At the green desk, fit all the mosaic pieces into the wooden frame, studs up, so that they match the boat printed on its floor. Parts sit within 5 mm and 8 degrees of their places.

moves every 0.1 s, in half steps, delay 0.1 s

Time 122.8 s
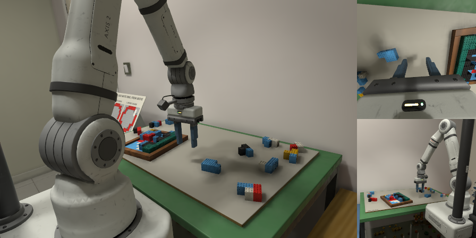C516 R501574426500600501423499563050e473442375

R607500455499502498500
R607500455500504500500
R607502455
R607502455499502498500
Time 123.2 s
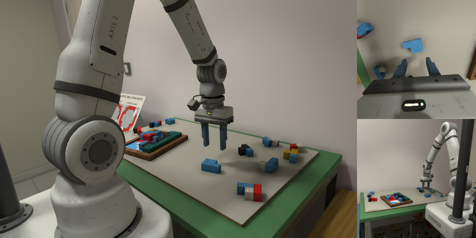C516 R525574415500600501424499565050e483444372

R606502456499502498500
R600506458499502498500
R591512460499502498500
R570520469499502498500
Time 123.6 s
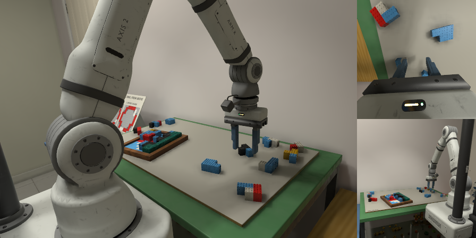C516 R546574406500600501425499566050e494448370

R548522480
R524516491
hold
hold
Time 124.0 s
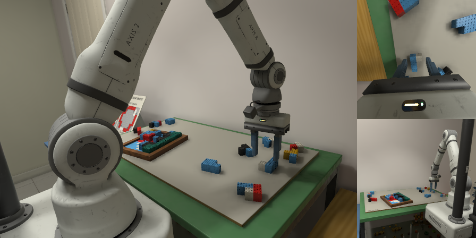C516 R557578401500600500426500567050e502452370

hold
hold
R500514500
R500528500
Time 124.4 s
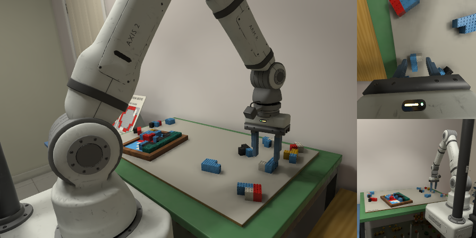C516 R557578401501600500426500567050e502452370

R502534499
R499528498
R499516498
R499508498
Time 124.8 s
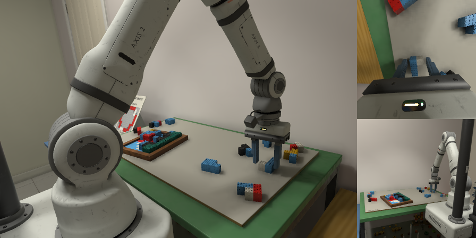C516 R557585401501600500426500567050e505454372

hold
hold
R500500500500500500480
hold
hold
